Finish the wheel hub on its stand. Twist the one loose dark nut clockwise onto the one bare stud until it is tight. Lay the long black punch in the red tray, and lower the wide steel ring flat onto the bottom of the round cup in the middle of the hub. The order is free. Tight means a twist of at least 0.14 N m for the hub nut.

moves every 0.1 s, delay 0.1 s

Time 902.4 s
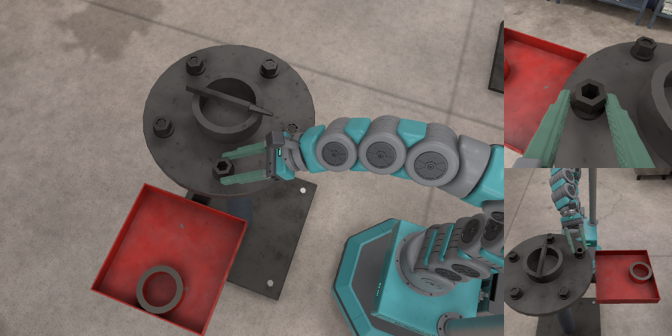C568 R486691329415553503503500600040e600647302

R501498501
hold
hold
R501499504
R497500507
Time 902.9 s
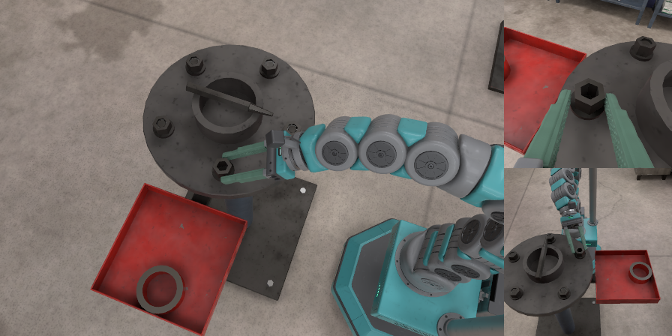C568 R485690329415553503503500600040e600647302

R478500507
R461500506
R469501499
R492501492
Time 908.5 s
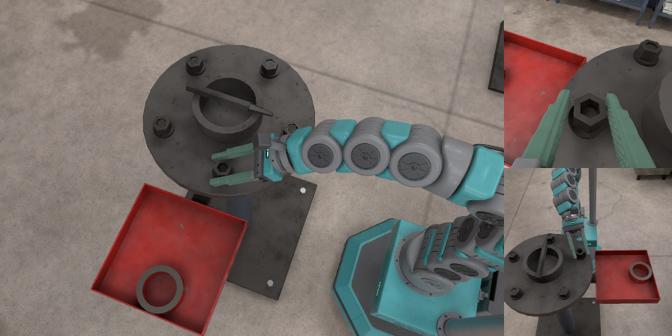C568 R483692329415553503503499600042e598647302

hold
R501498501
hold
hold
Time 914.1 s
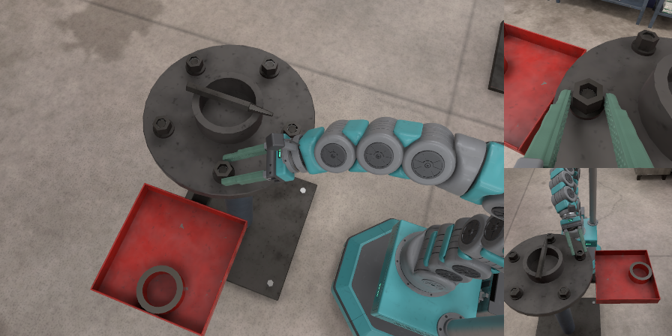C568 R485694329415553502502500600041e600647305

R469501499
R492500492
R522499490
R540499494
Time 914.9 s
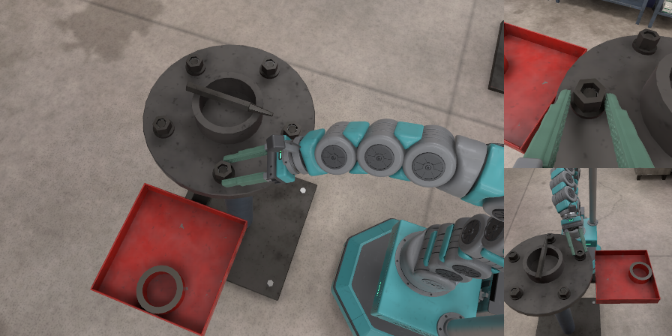C568 R486694329415553503503500600040e601648303

hold
hold
R501499504
R497500508
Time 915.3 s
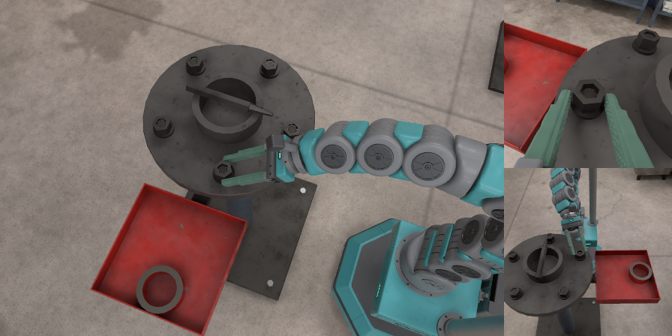C568 R486694329415553503503500600039e600648303

R478500507
R460500505
R469501499
R492501493
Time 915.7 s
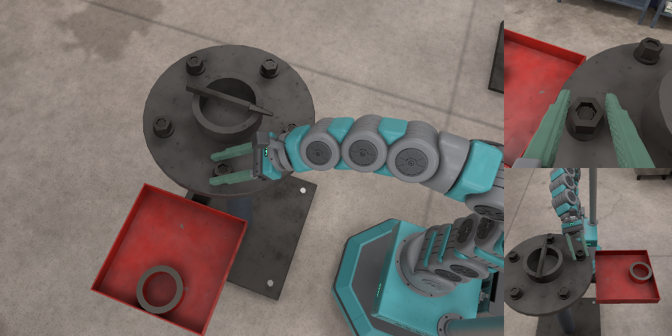C568 R477694330416554502502500600041e592648305

R522500490
R540499495
R533498501
R509499508
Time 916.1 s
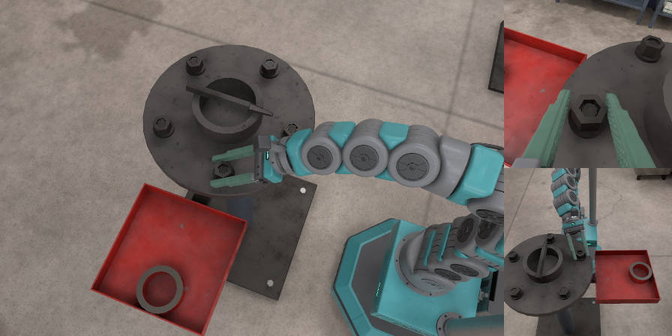C568 R482694329415553503503500600041e598648303

R479499509
R461500506
R469502499
R492501492
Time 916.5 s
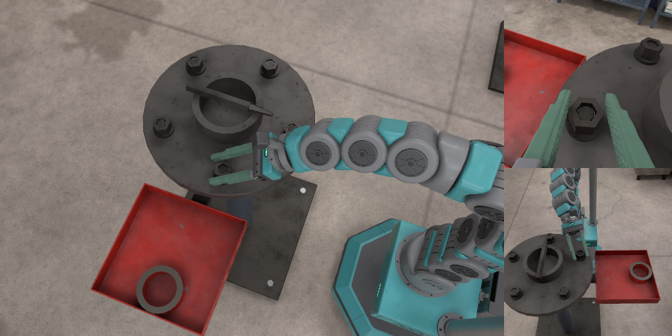C568 R477694330416554502502500600040e592648305

R522499490
R541499495
R533499501
R509499508
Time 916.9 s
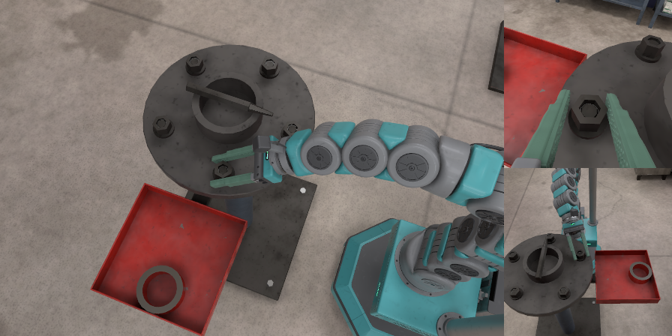C568 R482695329415553503503499600041e598648303

R479499509
R461500506
R469501499
R492500492
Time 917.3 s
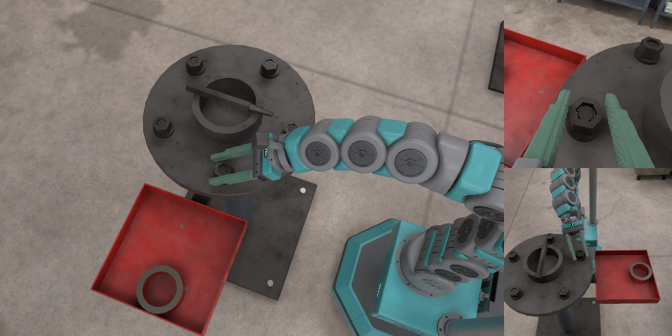C568 R477694330416554502502500600040e592648305

R522499490
R541500495
R534499501
R510499508
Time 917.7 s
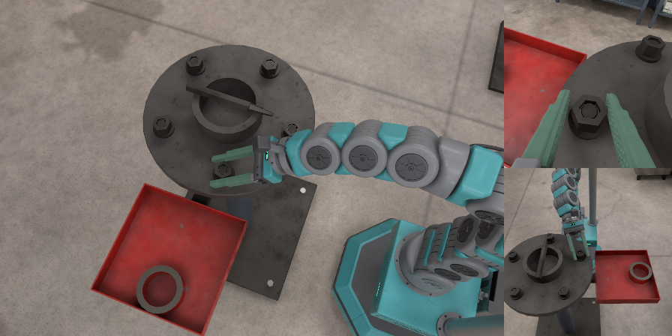C568 R482695329415553503503499600042e598648303

R479499509
R460500506
R469501499
R493501491
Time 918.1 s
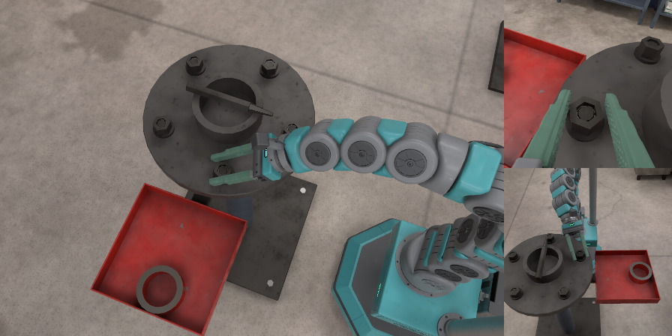C568 R477695330416554502502500600040e591648305

R522499490e523498495
R541499495e540496498
R533499501
R509499508
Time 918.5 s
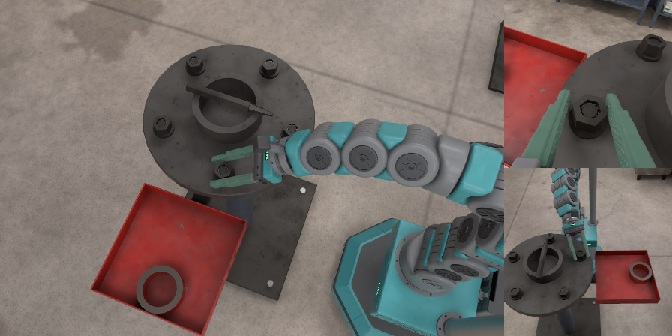C568 R482695329415553503503499600042e598648304

R479499509
R461499506
R469500499
R492500492
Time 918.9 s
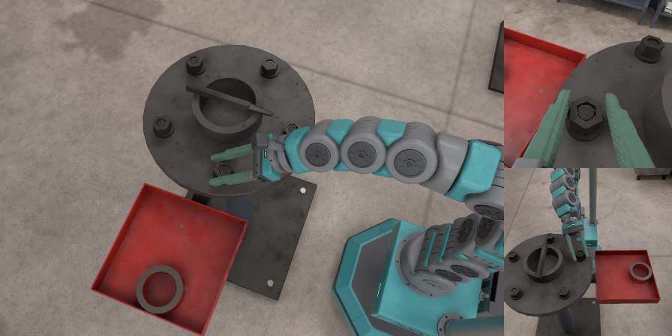C568 R477695330416554502502500600040e592648306

R522499491
R541499495
R536500502
R514498509
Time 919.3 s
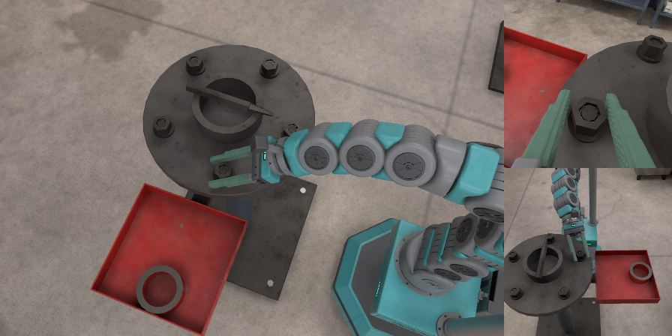C568 R481695329415553503503499600042e597648304

R483498509
R461499506
R468502499
R489502492
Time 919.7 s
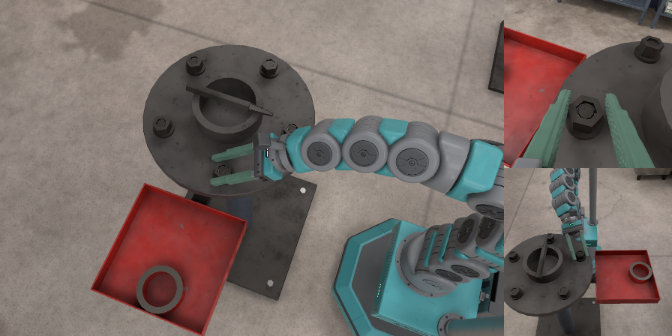C568 R478695330416554502502500600040e592648306

R520500490
R541499494
R537499498
R518498501
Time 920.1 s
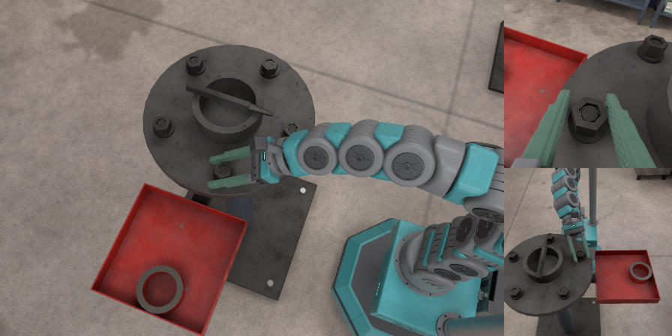C568 R481696329415553502502499600042e597648304

hold
R502498501
hold
hold
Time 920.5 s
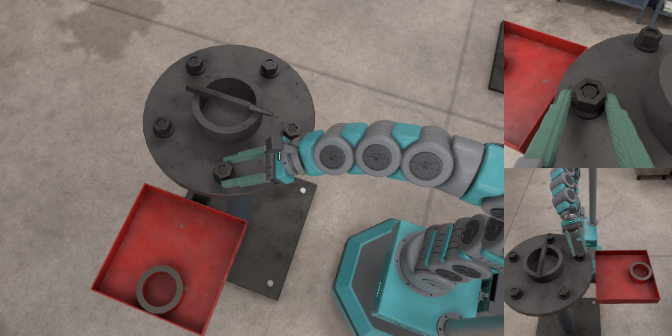C568 R485696329415553503503500600040e600648304

R497498499500493500500
R493498499500487500500
R492499499499487500500
R494500499500490500500
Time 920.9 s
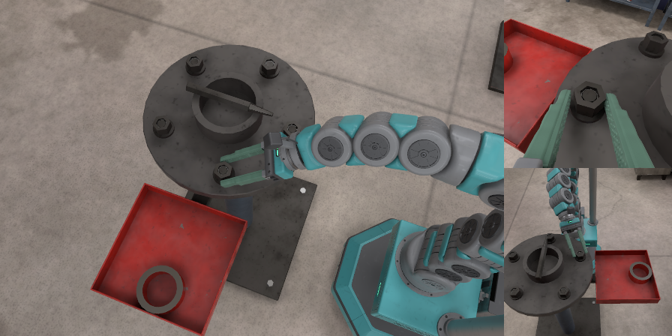C568 R484695329416553495494500600040e599647311

R496500500500494501500
hold
R501499500
R501499500500500500461
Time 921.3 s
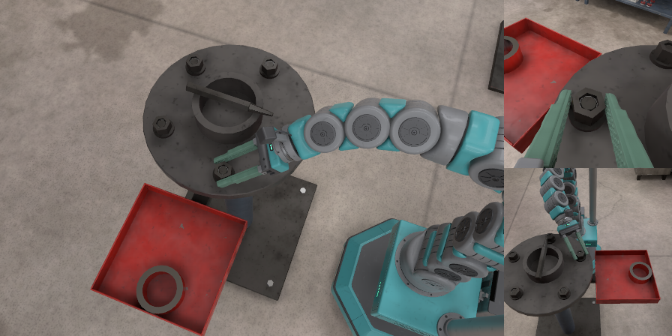C568 R482695328416553486484500599039e597648318

hold
hold
hold
R501499500
hold
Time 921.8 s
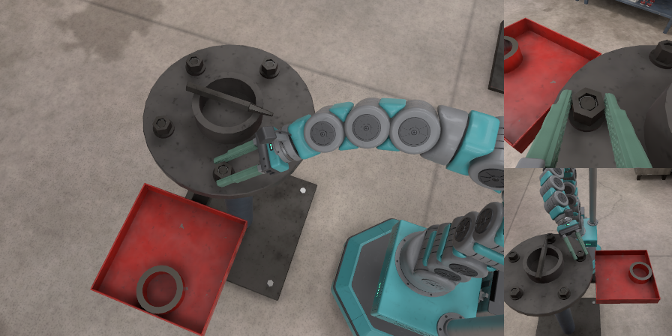C568 R482695329416553487484500599037e597648318

R501499500500501500500
R501499500500504500500
R501499501500507500500
R501499501500510500500
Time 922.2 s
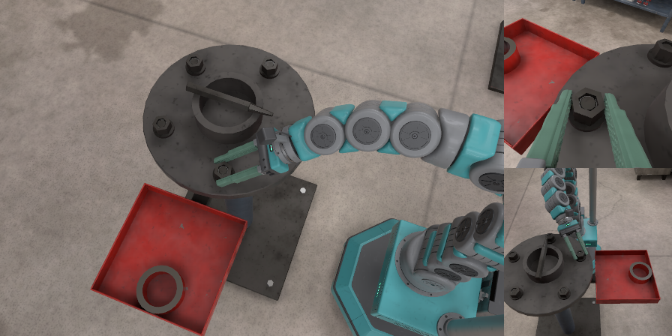C568 R482695329416553490487500599037e597648316

R501499501500512500500
R502499501500511500500
R502499501500510500500
R503499501500508500500
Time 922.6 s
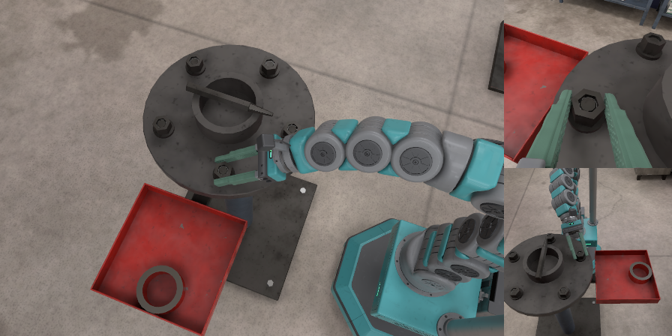C568 R482695329415553502502500600037e597648306

R503499500500507500500
R502499500
hold
hold
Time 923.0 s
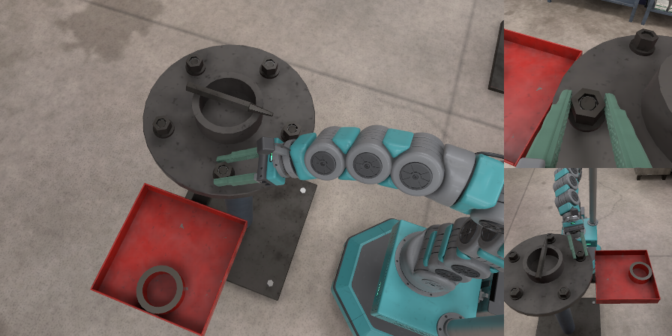C568 R482695329416553507509500600037e596648300

R502498500500503500513
R502497500
hold
R501497500500502501500
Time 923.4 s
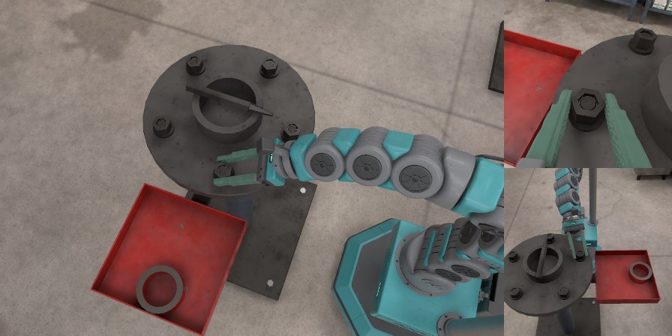C568 R482695329416554508510500600038e596649298

hold
hold
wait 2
R501499501
hold
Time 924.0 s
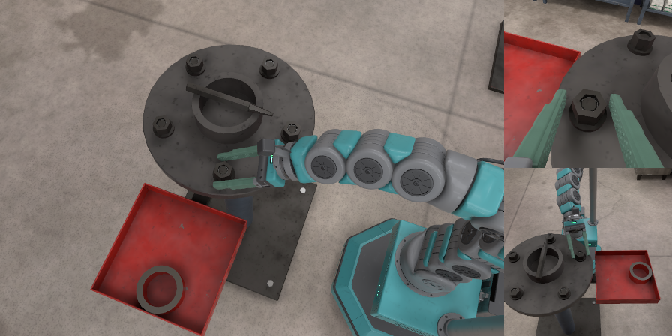C568 R482695329416553510512500599050e596649297

hold
R500486501
R499473504500501500497
R504470517500504499500
R509471532499506499500
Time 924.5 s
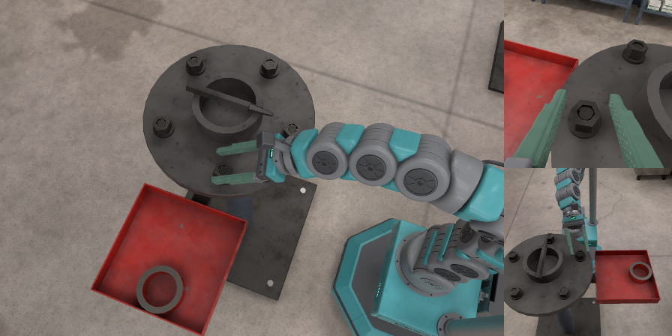C568 R482687331416553512513499599050e595648295

R515477542499508498497
R516481546500509499496
R516486544500509499500
R515487540499509499500
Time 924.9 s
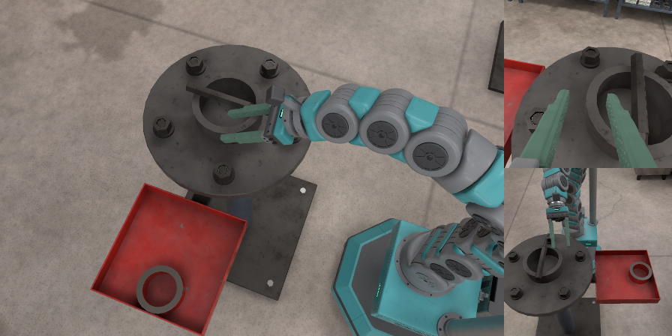C568 R488678349420556521525500597043e594645298

R513487534500508499500
R511490528500506499500
R507494517500504499500
R503497506
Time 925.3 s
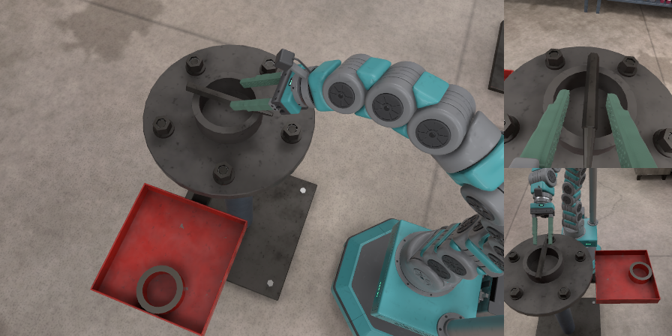C568 R493673362423558529535500594043e593643303

hold
hold
R492508503500499500497
R484516507
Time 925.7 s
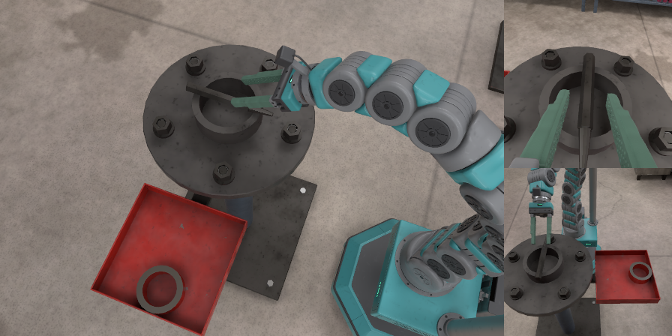C568 R492674363424558529535500593043e591644304

R482520508
R484518507
R489516505
R493513504
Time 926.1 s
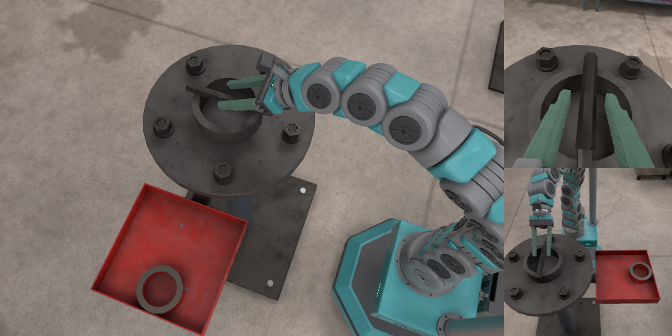C568 R485682366424558529535500594040e586646307

R497506502
hold
hold
R501499501500500501460
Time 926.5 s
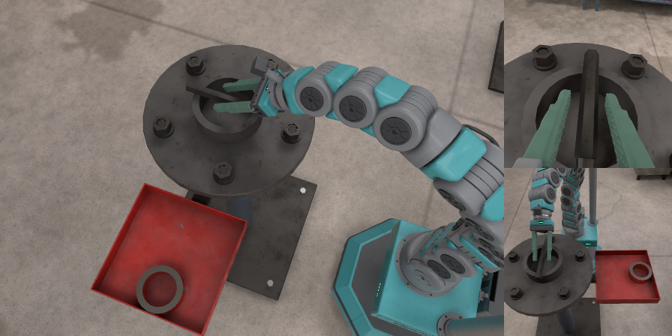C568 R483684366424558529535500594040e584647308

R501500501
hold
hold
hold
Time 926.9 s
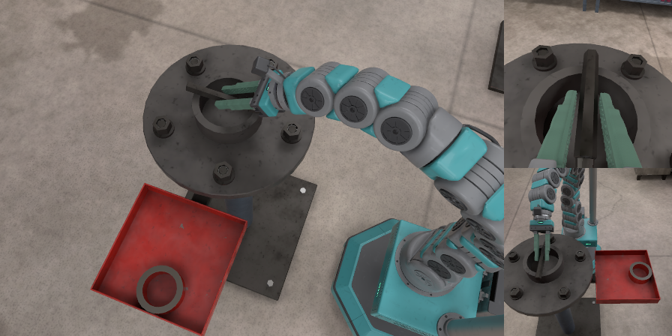C568 R483685366423557529535500594022e585647308

hold
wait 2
R499488495
R496479487500498500500
R490481474500496500500
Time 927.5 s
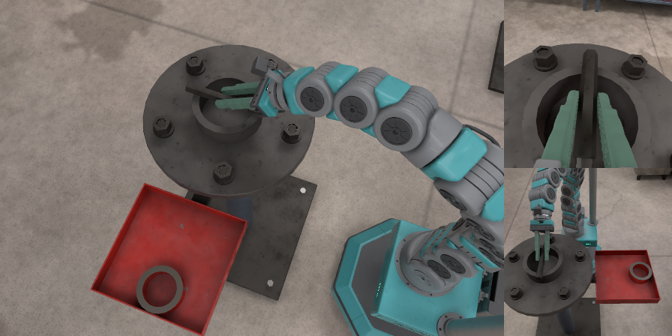C568 R483683365423558529535500594022e584647307

R484488461500494501500
R481496454500493501500
R482502454500493500500
R482508455499493500500
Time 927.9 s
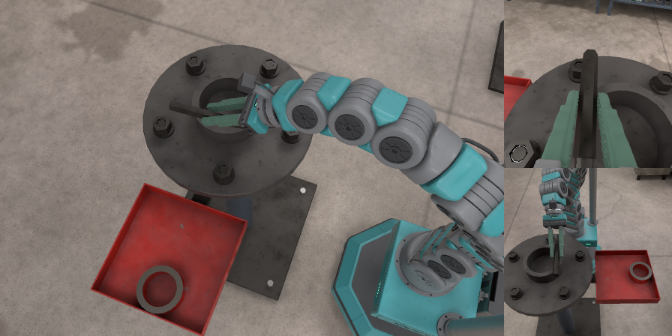C568 R476678350422558523528499596022e582647301

R482512455499493501500
R482514455500493501500
R483514455500494500500
R483513456500494500500
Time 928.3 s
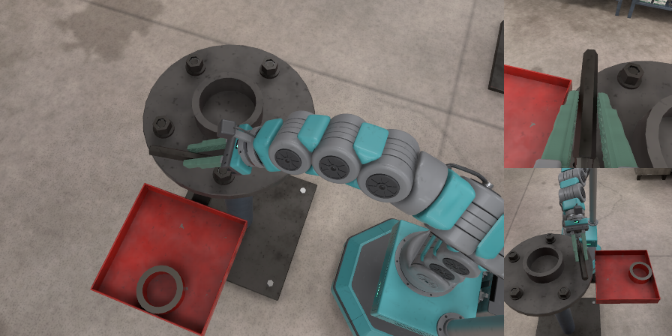C568 R468684330420558515518500598022e579650293

R482514456500493501500
R482513456500493501500
R484514457500493500500
R486517461500494500500
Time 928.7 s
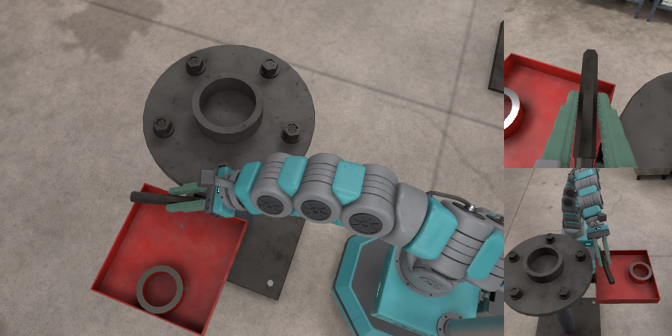C568 R459691310418557507509499600022e574654285

R488520469499495500500
R493523482
R498523493500499501500
R501514498
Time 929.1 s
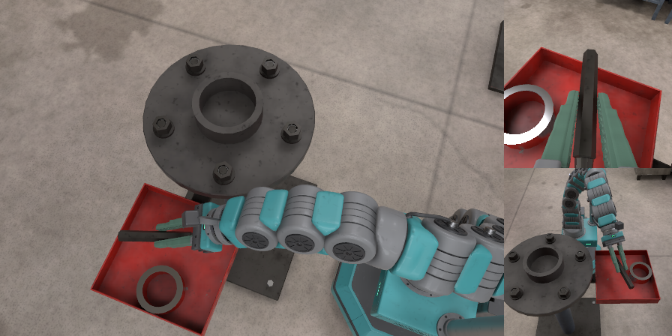C568 R454700296418558501502500600022e570658280

R501503500500500500500
hold
hold
hold
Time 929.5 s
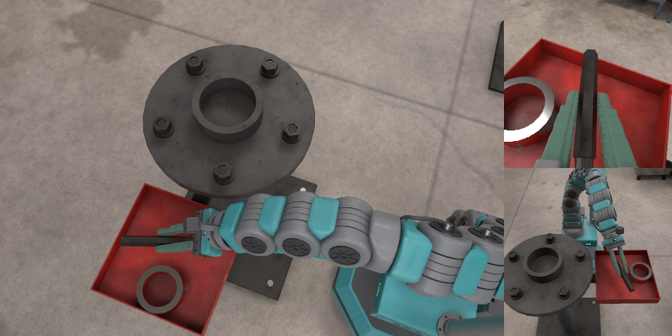C568 R453704296418558501501500600022e570659280

R502498500
R502504500
R501514500
R500521501
R501522501500501500500
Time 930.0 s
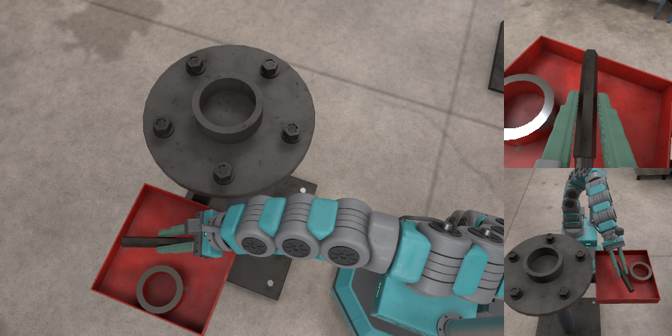C568 R453707295418557501501500600022e570660280

R502518501
R502512499
R501508500500500500512
R501504501
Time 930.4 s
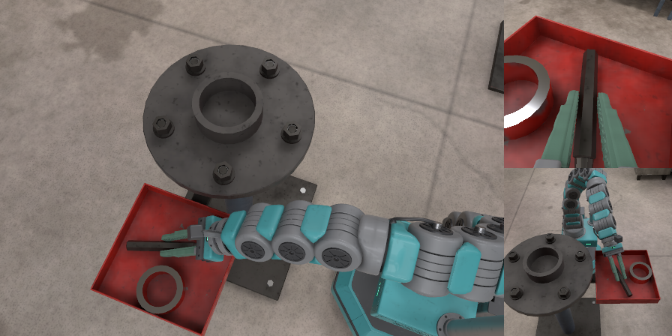C568 R453716295418557502502500600022e569662280

hold
R501500501
R501500501
hold
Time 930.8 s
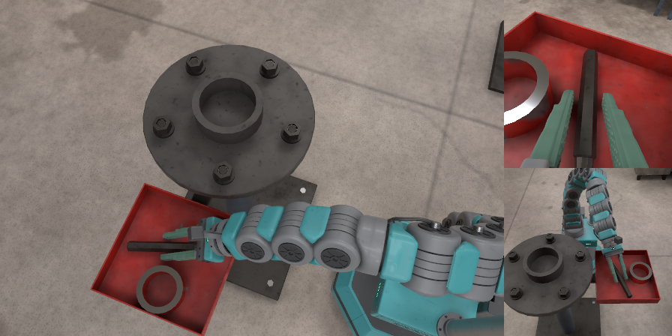C568 R453717295418557502502500600034e568662280

hold
R502486500
R504473499500499500500
R504468490500495497497
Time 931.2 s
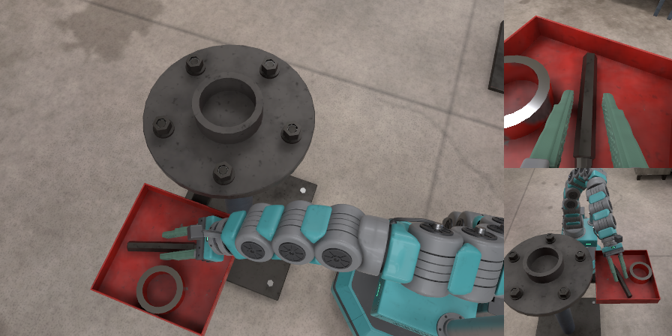C568 R454714295418558502502500600034e569662280

R502472479501490494500
R501481474501487491500
R501487471500486490496
R501491471500486491500
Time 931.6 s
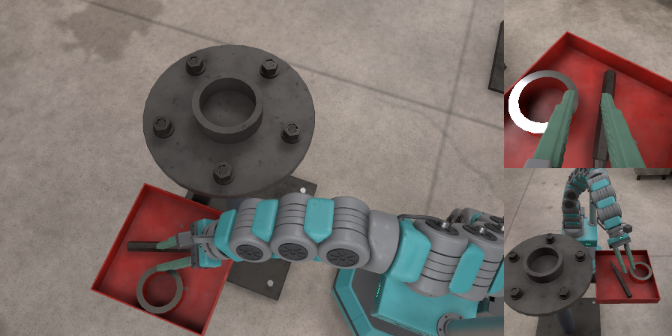C568 R454704286425566492488498599028e568658280

R501493474500487492500
R502494478500488492500
R502493482500490494500
R501496490500494497500
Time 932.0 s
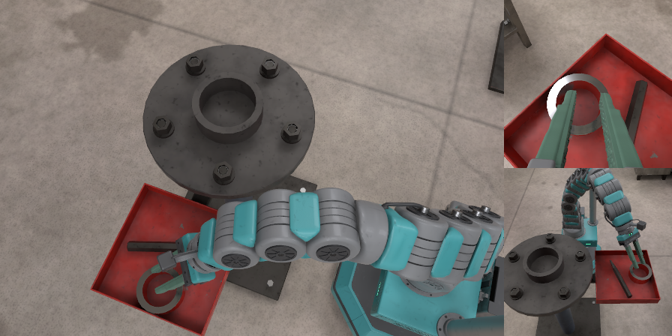C568 R455701275436574481470499596027e561656285

R501499497
hold
hold
hold
hold
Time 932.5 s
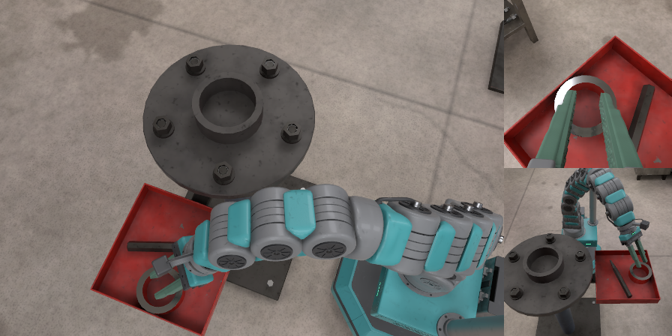C568 R455701274438576479467500594027e559656287

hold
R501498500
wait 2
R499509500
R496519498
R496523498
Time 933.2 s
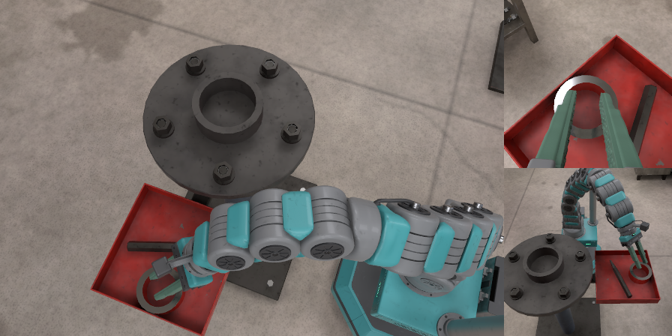C568 R454703273438575478467500594027e558657287

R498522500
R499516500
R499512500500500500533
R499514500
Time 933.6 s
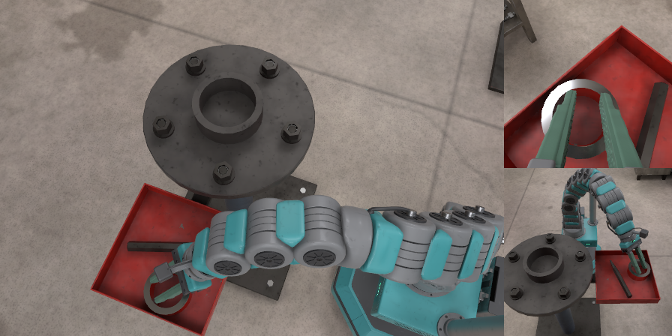C568 R453710273437574479467499594027e558659284

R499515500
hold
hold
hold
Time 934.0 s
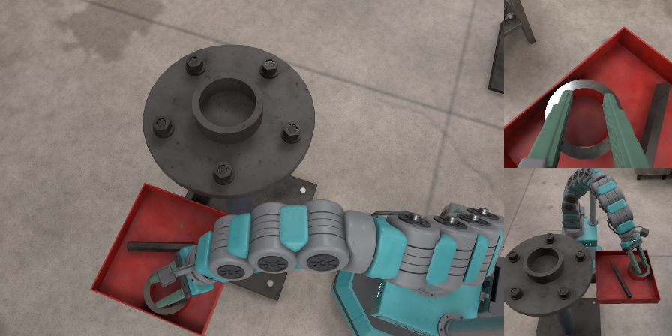C568 R453710272436574479467498594036e558660283

hold
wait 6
R498502504
R500488506
R504473513498502497500
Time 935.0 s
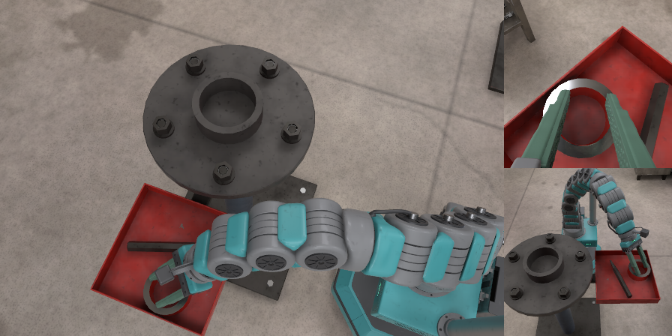C568 R453709273437575480467498594049e558660284

R509464521499504499500
R512469531499506499500
R513477538500508500500
R514480542500509500500
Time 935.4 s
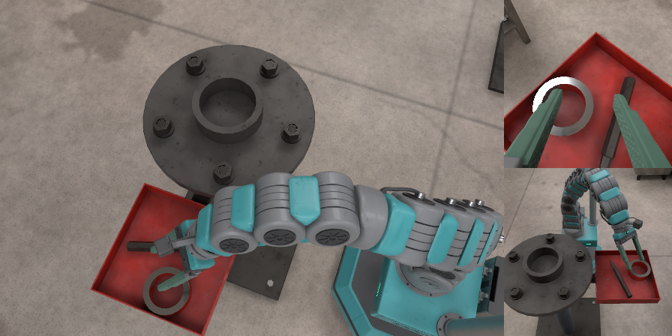C568 R456697283437576483474500597060e560655290

R515481542500509499500
R514482543500508499500
R513482542500508499500
R513481543500509499500
